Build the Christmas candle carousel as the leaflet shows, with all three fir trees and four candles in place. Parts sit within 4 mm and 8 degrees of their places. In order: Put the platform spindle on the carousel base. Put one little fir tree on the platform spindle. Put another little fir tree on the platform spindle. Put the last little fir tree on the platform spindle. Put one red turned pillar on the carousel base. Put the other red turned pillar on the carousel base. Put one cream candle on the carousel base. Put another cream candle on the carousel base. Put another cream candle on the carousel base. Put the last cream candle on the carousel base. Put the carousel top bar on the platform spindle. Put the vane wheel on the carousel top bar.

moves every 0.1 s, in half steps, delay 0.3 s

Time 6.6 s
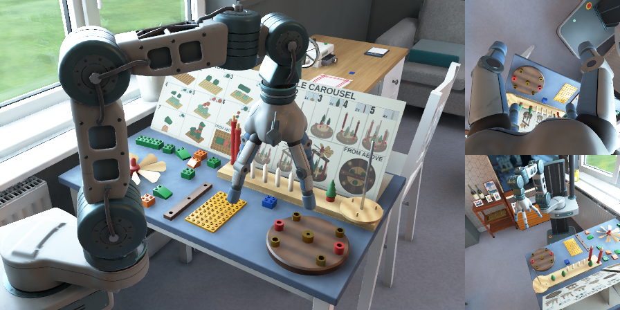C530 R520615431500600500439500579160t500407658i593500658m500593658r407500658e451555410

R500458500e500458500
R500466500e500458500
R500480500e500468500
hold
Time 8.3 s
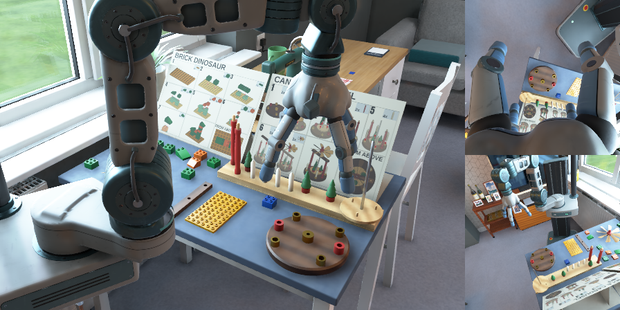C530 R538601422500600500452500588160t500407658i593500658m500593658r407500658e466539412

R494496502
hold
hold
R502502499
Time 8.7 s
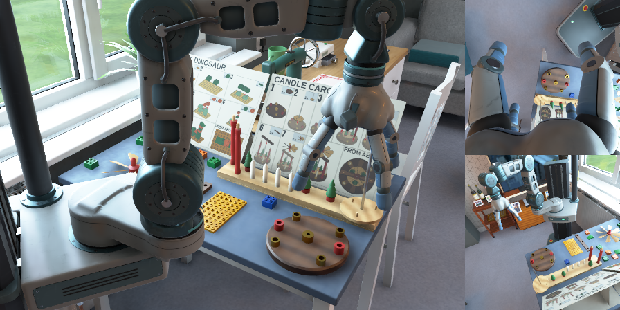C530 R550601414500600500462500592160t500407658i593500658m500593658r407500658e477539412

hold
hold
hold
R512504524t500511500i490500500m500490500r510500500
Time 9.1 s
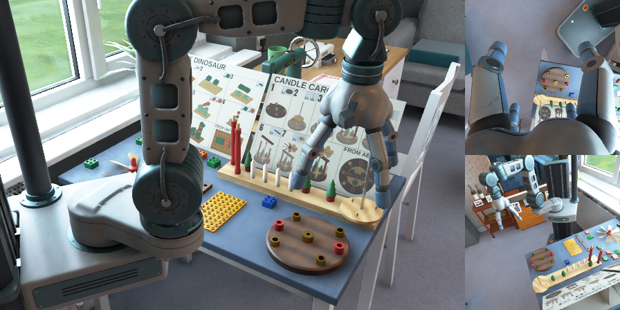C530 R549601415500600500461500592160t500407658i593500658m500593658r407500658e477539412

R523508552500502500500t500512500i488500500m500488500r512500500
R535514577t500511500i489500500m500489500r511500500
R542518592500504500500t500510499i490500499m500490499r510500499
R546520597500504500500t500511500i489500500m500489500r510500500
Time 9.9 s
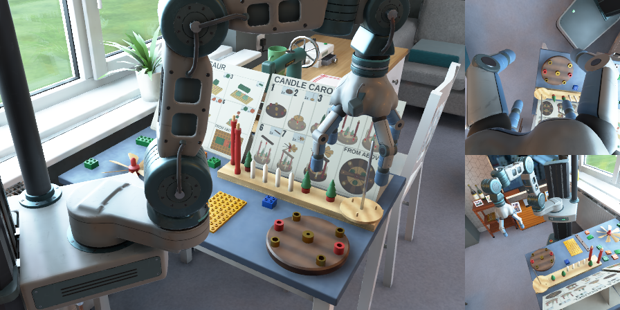C530 R558605434500600500464500593132t500425658i576500658m500576658r423500658e488540421

R544524597500508500500t500512500i489500500m500489500r511500500
R546526597502506499500t500512500i489500500m500489500r511500500
R545526595501504497500t500512500i488500500m500488500r512500500
R543526595t500512500i488500500m500488500r512500500
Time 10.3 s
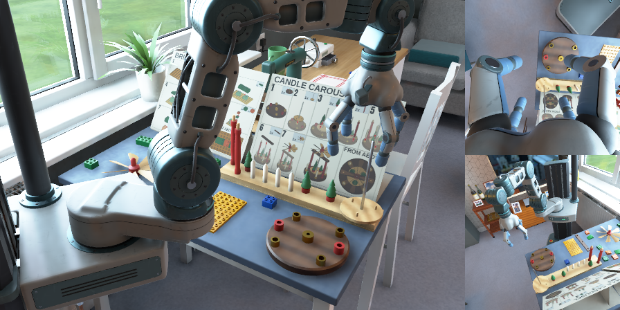C530 R568610455500600499471500596105t500439658i564500658m500563658r436500658e500543432

R544528597501502497500t500512500i488500500m500488500r512500500
R545530595501504497500t500513500i487500500m500487500r513500500
R543530589t500513500i487500500m500487500r513500500
R533530571500502500500t500513500i487500500m500487500r513500500
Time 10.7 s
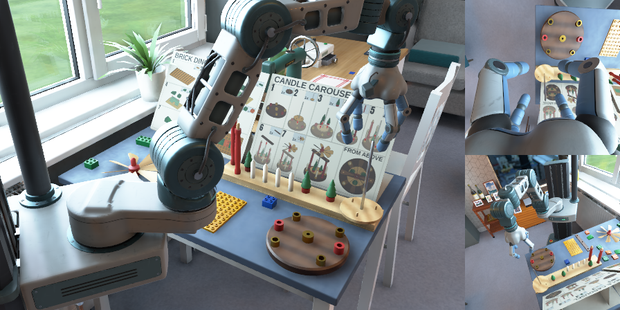C530 R577615476500600500474500597076t500454658i550500658m500550658r450500658e512550447

R522526548t500506500i487500500m500487500r513500500
R511518522t500506499i488500499m500488499r512500499
R504510505t500508497i489500496m500489496r511500496
R500506500501500497500t500503500i496500500m500496500r505500500
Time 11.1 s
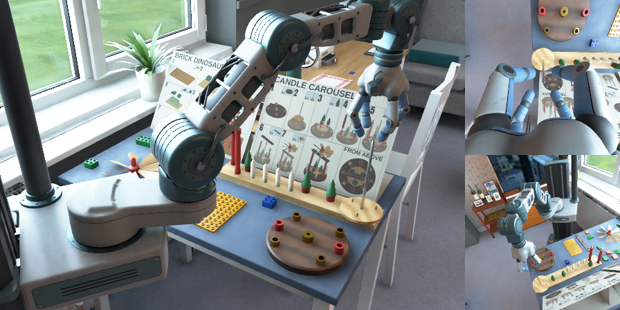C530 R586622495499600499476500597045t500471658i535500658m500535658r464500658e523561462

Rt500507497i488500495m500488495r512500495
Rt500498501i501500501m500501501r499500501
Ri502500501m500502501r498500501
Rt500496502
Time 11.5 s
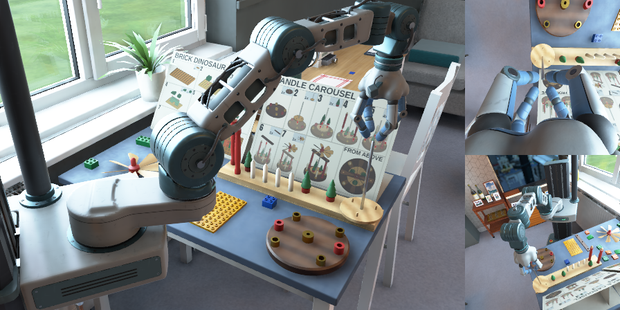C530 R587625498500600500477500597025t500479656i523500656m500523656r477500656e524563464

hold
R502504499
R501518502
R501536504
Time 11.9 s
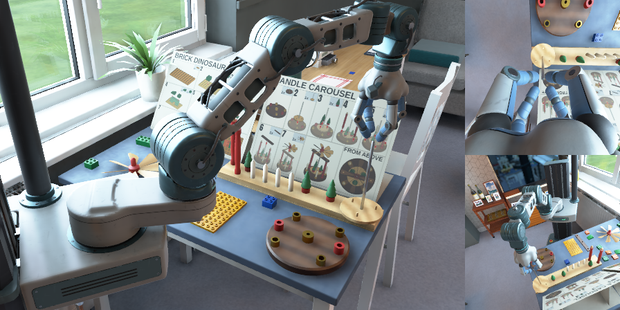C530 R587625498500600500477500597026t500477657i522500657m500522657r478500657e524563464

R501554502
R500568500
R500568500
R501562502t500505500i496500500m500496500r504500500
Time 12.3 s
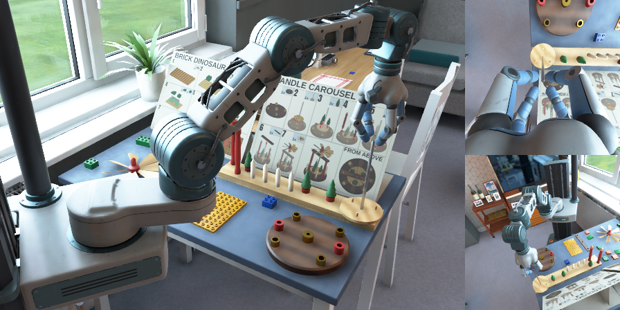C530 R588629498500600500477500597027t500477657i523500657m500523657r477500657e524563464

R500550500
R500534500t500505500
R500518500t500505500i496500500m500496500r504500500
R500508500t500505500i496500500m500496500r504500500
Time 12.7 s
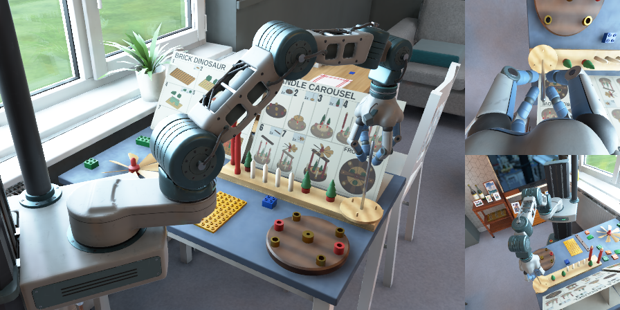C530 R588643498500600500476500597026t500478657i523500657m500523657r478500657e526566464

Rt500505500i496500500m500496500r504500500
Rt500505500i496500500m500496500r504500500
Rt500505500i496500500m500496500r504500500
Rt500505500i496500500m500496500r504500500
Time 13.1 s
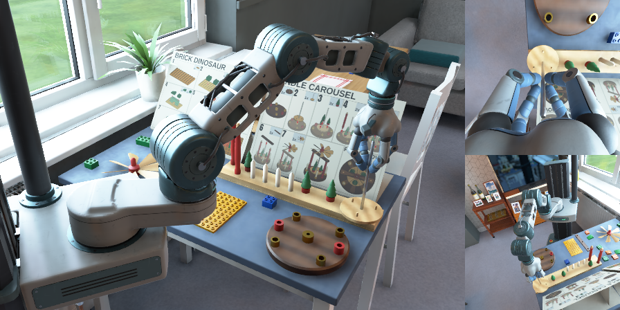C530 R588648498500600500476500597014t500485658i518500657m500518657r483500657e526567464

Rt500501499i496500500m500496500r504500500
Rt500500499i500500501m500501500r505500500
Ri501500500r505500500
Rr506500500
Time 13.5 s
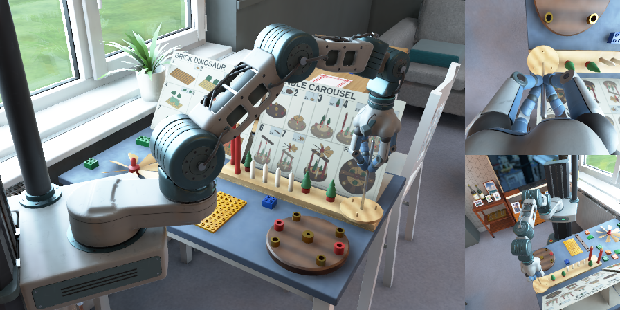C530 R588648498500600500477500597005t500489658i514500658m500514658r487500658e526567464

Rt500507497i488500494m500488495r510500495
Rt500512493i480500489m500480490r517500488
Ri479500489m500481490r517500488
Rt500513493i477500487m500479488r519500487
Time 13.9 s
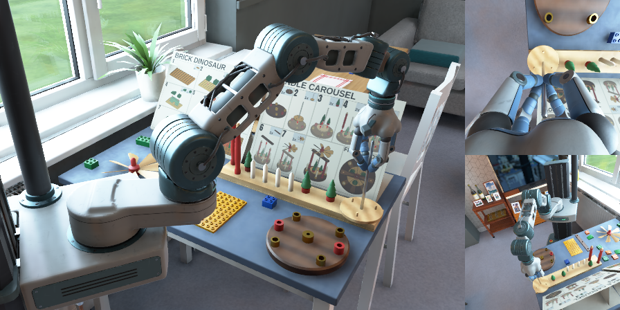C530 R588648498500600500477500597007t500489658i515500658m500515658r490500659e526567464

R500496500t500512493
R500478500
R497458499
R486452490
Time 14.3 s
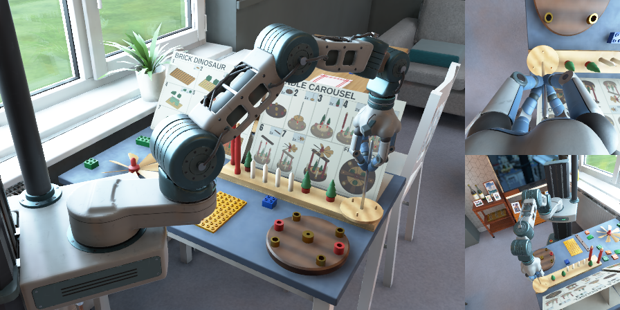C530 R588648498500600500477500597001t500491656i513500658m500512657r492500657e526567464

R472454479t500513493i476500485m500478486r519500487
R450460463t500514492i473500483m500475484r522500485
R432466450t500516490i471500480m500473482r524500483
R420472440t500517489i469500479m500471480r525500482e437442434
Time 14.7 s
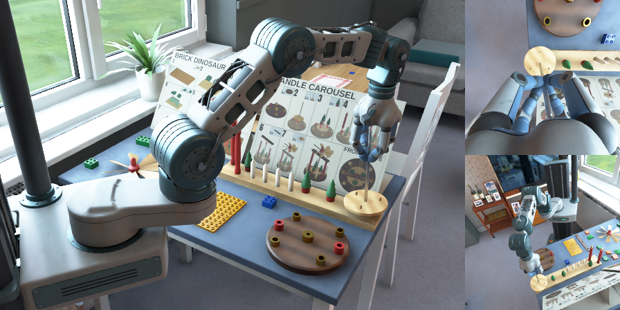C530 R586640497500600500477500597001t500491656i513500658m500512657r492500657e524564463

R417478438
R417484436
R415492439
R419504442
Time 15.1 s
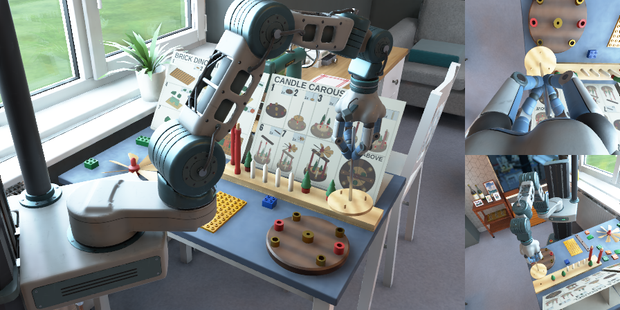C530 R571633486501600500477500597001t500492656i513500658m500512657r492500656e512551452

R428514445
R450522461
R472526478
R489522491t500516490r524500483
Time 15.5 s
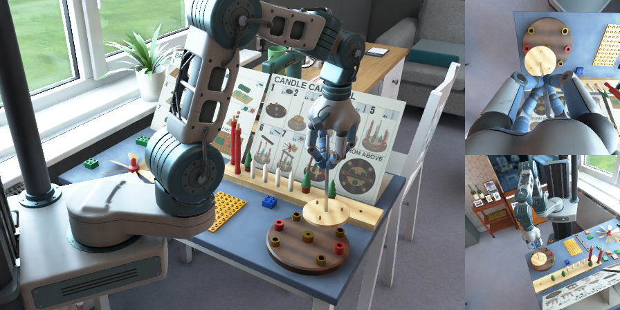C530 R554633473501600500477500597001t500492656i513500658m500512657r492500656e497543438

R497512499
R498504501
hold
R500500500
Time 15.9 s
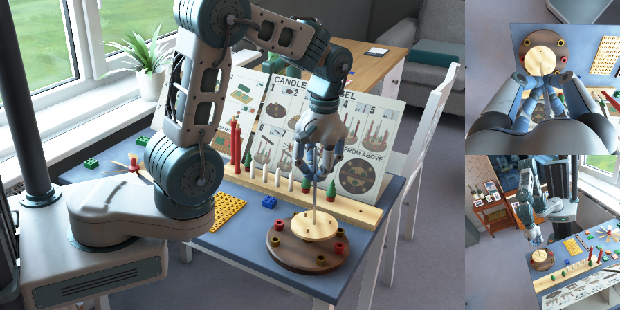C530 R548637469501600500477500597001t500492656i513500658m500512657r492500656e493541434

hold
hold
R508488485501504502500i469500478m500470479r523500484
R516476470501510504500
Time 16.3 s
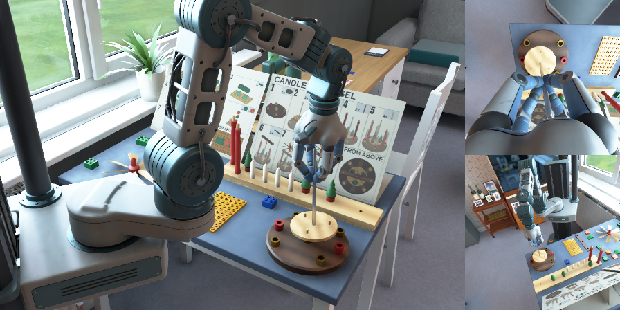C530 R548638469500600500477500597001t500492656i513500658m500512657r492500656e493541434

R516470465502512506500
R511470475502512506500
R502474493502512506500
R493482511502510506500
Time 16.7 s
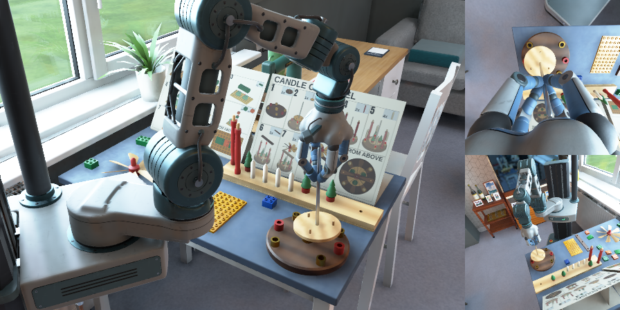C530 R550635465498600501481499598001t500492656i513500658m500512657r492500656e493541432

R487504525501510504500
R487524531501510504500
R491534524501506504500i468500477r522500485
R495534512503504501500
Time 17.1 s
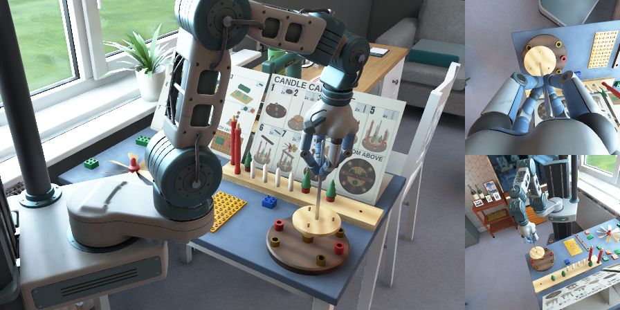C530 R550630464495600503489497599001t500492656i513500658m500512657r492500656e493541431

R497524503
R498512501
R500504500
R500502500
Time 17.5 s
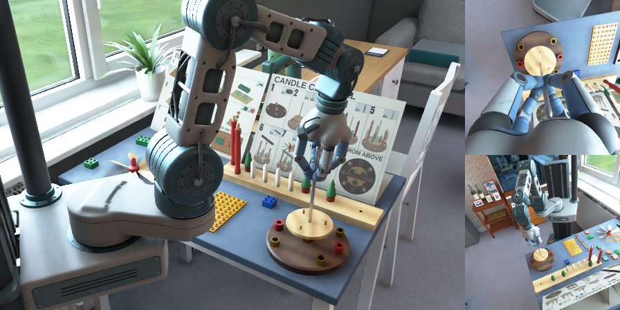C530 R548637469493600504494496600001t500492656i512500657m500512657r492500657e496542434

hold
hold
hold
R502500499
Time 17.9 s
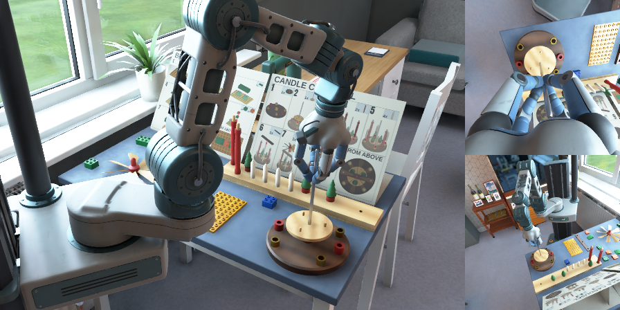C530 R548638469493600504494496600001t500492656i512500657m500512657r492500656e496542434

R502502499m499470478r522500486
R501506497
R499508498
R500508500
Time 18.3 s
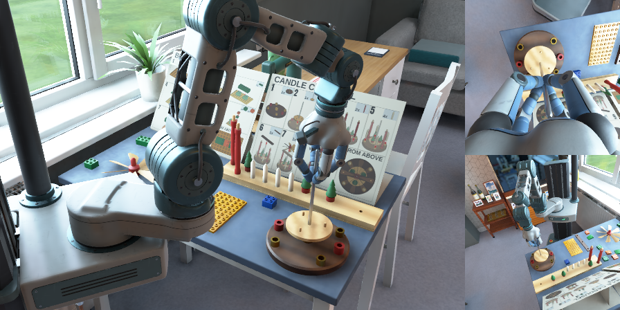C530 R548638469493600504494496600001t500492656i512500657m500512657r492500656e496542434

R501508502
R501508502
R498508501
R498508501t500515491m499469478r521500487
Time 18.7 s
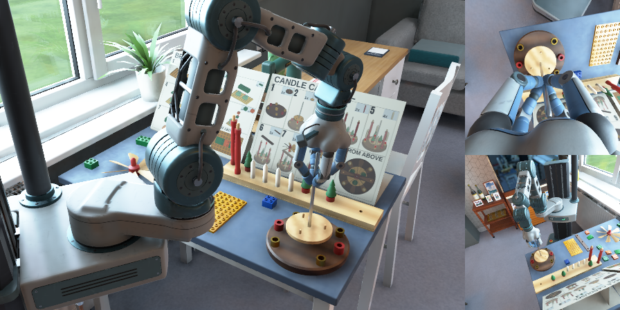C530 R548640469493600504494496600001t500492656i512500658m500512657r492500657e497542434

R500508500
R500510500
R500510500
R500508500i467500476m499469478
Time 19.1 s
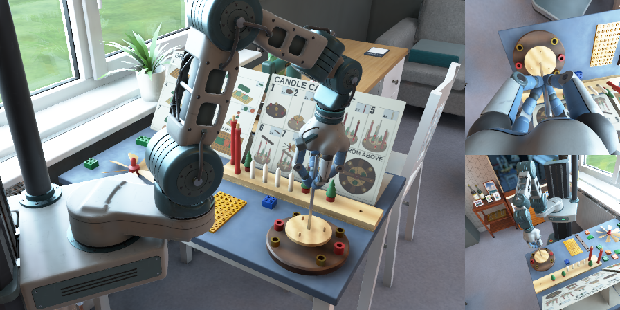C530 R548642469493600504494496600001t500492656i512500658m500512657r492500657e497543435

hold
R500502500t500508496i482500490m499483490r511500494
Rt500499500i501500500m500499500r500500499
Rt500498500i502500500m500502500r498500500
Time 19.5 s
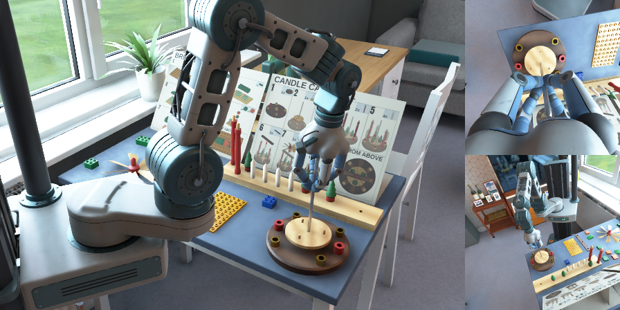C530 R548644469493600504494496600001t500491656i513500658m500512657r492500657e498543435

Rt500496500i504500500m500504500r496500500
Rt500493500i505500499m500506499r491500500
Rt500493500i505500499m500507499
Rt500495501i502500499m500503500
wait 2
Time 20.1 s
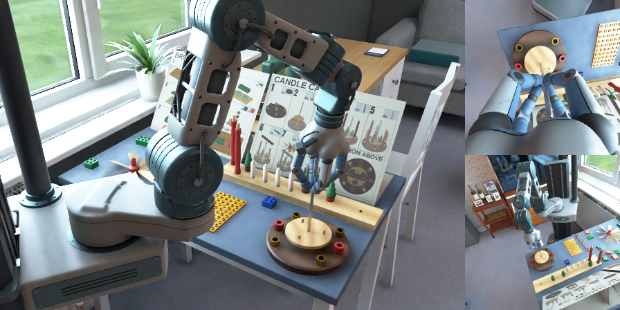C530 R548644469493600504494496600012t500485656i518500658m500517657r486500657e499543435

Ri499500500
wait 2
R500466500t500493500i507500500m500507500r493500500
R500432500
R498412501
R501412502m500502500
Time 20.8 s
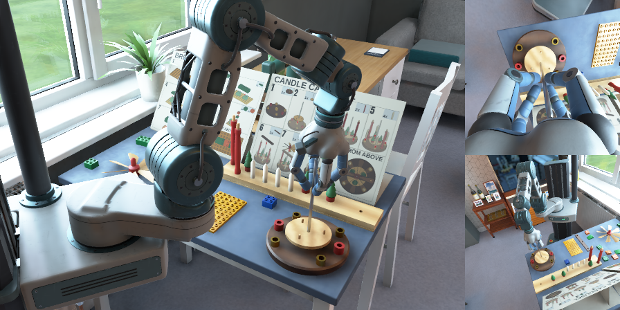C530 R548644469493600504494496600018t500482657i518500657m500519657r482500657e499543435

R507428510498498501500
R516452522
R527480544497496499500
R536504560497494497500
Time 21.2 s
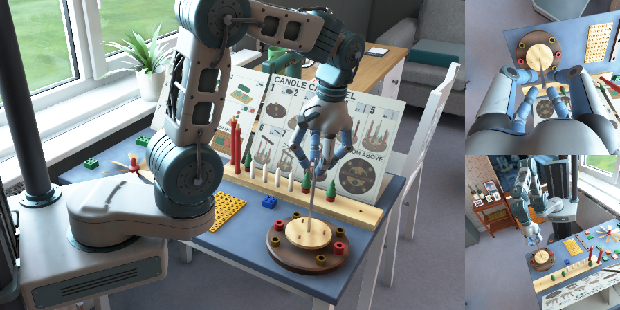C530 R548627469494600504494495600031t500475657i525500657m500525657r475500657e493541433

R536532574499492496500
R534556579499494496500
R531572578499494496500
R531580576499496496500
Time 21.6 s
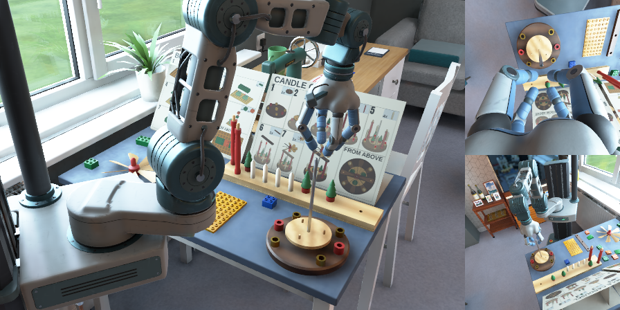C530 R554622477495600502491497600031t500475657i526500657m500525657r475500657e497542439

R531582572501496496500
R532584567500494494500
R533586563500494494500
R529584558499496496500
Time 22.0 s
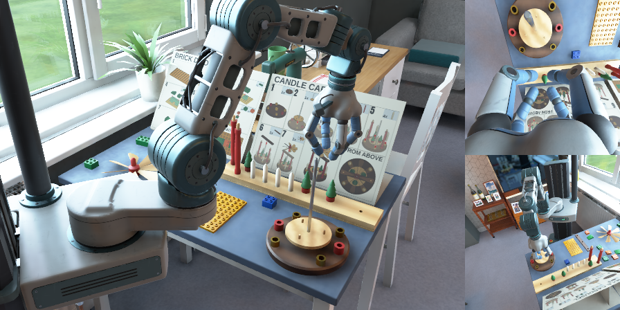C530 R561636494496600501486499599031t500475657i526500657m500525657r475500657e508549453

R524570543499498496500
R515552527501498496500
R506530513
R503512503
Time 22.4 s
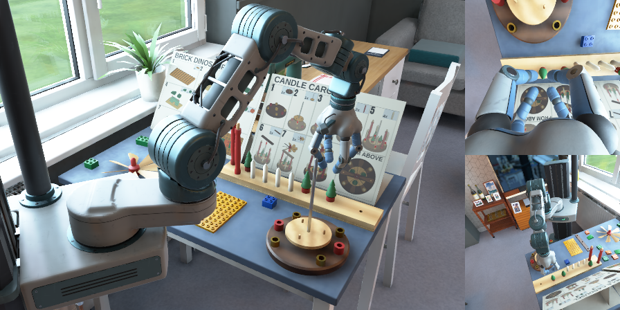C530 R567654508498600500483500598031t500475657i526500657m500525657r475500657e517559467

R502502499
hold
hold
hold
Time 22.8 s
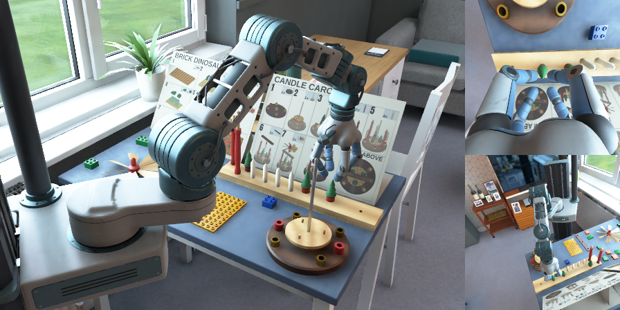C530 R569662512500600500482500598031t500475657i526500657m500525657r475500657e519564471

R500526500
R500550500
R500554500
R499542498t500505500i496500500m500496500r504500500
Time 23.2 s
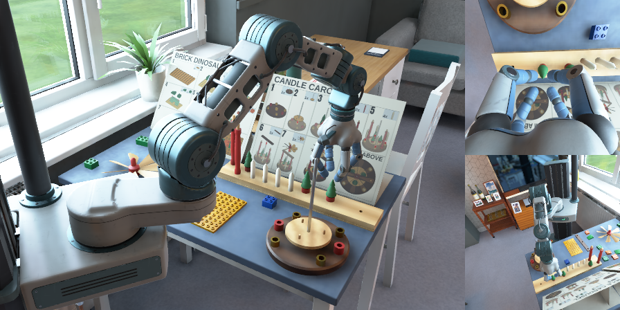C530 R570662511500600500482500598031t500475657i526500657m500525657r475500657e519564471

R499526498
Rt500505500m500496500
R500502500t500505500i496500500m500496500r504500500
Rt500505500i496500500m500496500r504500500
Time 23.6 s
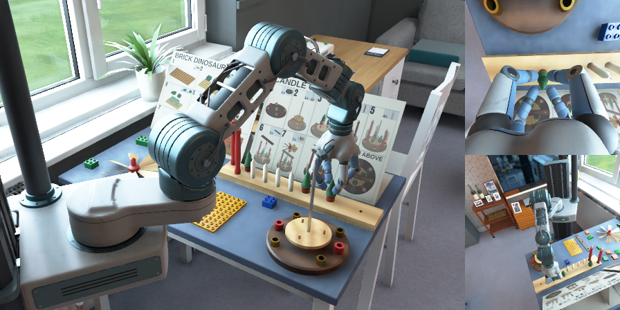C530 R569672511500600500482500598027t500477657i524500657m500524657r476500657e522568473

Rt500505500i496500500m500496500r504500500
Rt500505500i496500500m500496500r504500500
Rt500499500i496500500m500501500r504500500
Rt500499499i501500500r504500500
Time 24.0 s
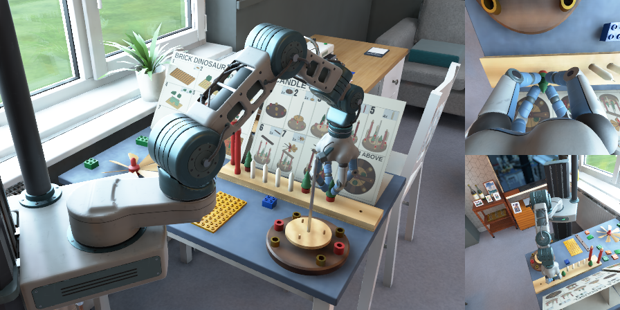C530 R569673511500600500482500598017t500483658i519500657m500519657r481500657e522569474

Rt500503499i499500500m500497499r501500500
Rt500508497i492500496m500490496r507500496
Rt500511495i486500493m500485493r512500493
hold
Ri487500494m500485493
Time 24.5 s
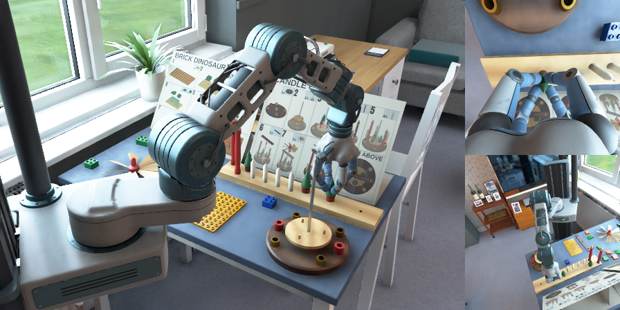C530 R569673511500600500482500598015t500485658i518500658m500519658r484500658e522569473

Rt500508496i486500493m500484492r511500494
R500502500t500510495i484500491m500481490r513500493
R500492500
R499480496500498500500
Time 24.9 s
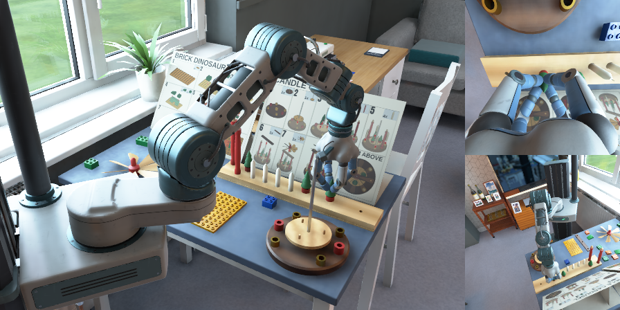C530 R569673511500600500482500598010t500488656i515500656m500517657r487500655e522568473

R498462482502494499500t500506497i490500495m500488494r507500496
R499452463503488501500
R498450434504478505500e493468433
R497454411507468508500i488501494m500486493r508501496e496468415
